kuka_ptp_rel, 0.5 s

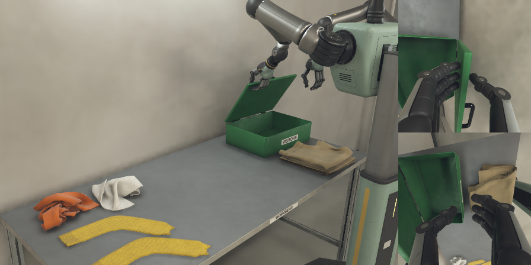R joints 116 33 -112 123 -71 10 -11, 455 -127 362, 8 2 -100, -98 -17 -8, 27, tips 0 -23 145, 23 21 147, 0 22 147, -23 22 146. L joints 118 20 -125 114 -64 -25 12, 612 125 363, 63 10 -77, 76 15 64, 18, tips 0 18 145, 23 -17 146, 0 -17 146, -23 -17 147. Torso joints 905. Base. Camera -944 1444 814, 80 -50 -34, -53 -85 2

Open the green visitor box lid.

R: PTP_REL {A1 -0.06, A2 0.01, A3 -0.04, A4 0.02, A5 0.04, A6 -0.09, A7 0.01}
R: GRIP(26.8)
L: PTP_REL {A1 0.62, A2 1.53, A3 0.81, A4 -7.50, A5 2.43, A6 7.69, A7 -8.93}
L: GRIP(18.0)
L: SET_ring({ring_x 0.0, ring_y -2.5, ring_z -0.4})
